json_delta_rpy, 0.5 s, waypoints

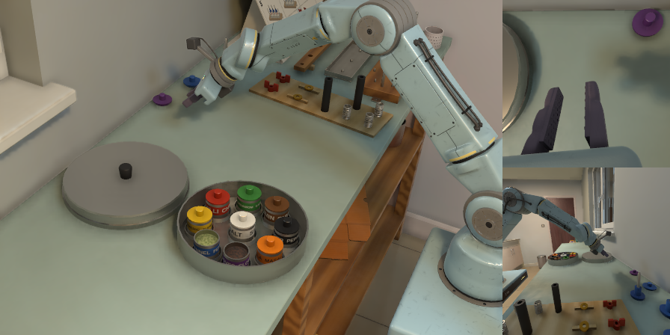R 777 -89 100, 69 18 -70, 26 -97 0, 26. Camera 77 1107 920, 33 -73 -59, -89 -44 5

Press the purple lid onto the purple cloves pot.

{"arm": {"position": {"x": 107.0, "y": -79.3, "z": -16.2}, "rotation": {"roll": 0.3, "pitch": -3.0, "yaw": -16.7}}}
